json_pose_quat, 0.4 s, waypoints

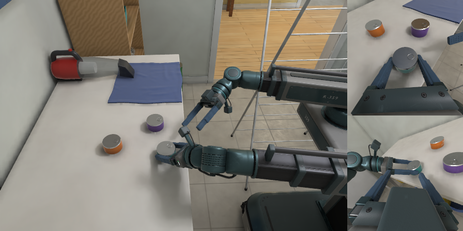R 615 -114 93, 66 69 -31, 48 -70 -54, 80. L 706 -58 24, 54 -59 -60, -74 -67 0, 65. Camera 685 460 696, -1 -72 -70, -100 3 -2
{"right": {"position": [0.615, -0.114, 0.093], "rotation": [0.380, -0.804, -0.085, -0.449], "gripper": 0.080}, "left": {"position": [0.706, -0.058, 0.024], "rotation": [0.182, 0.817, -0.361, 0.410], "gripper": 0.065}}

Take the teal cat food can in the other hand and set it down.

{"right": {"position": [0.615, -0.114, 0.100]}, "left": {"position": [0.706, -0.058, 0.032], "rotation": [0.182, 0.818, -0.361, 0.410], "gripper": 0.055}}
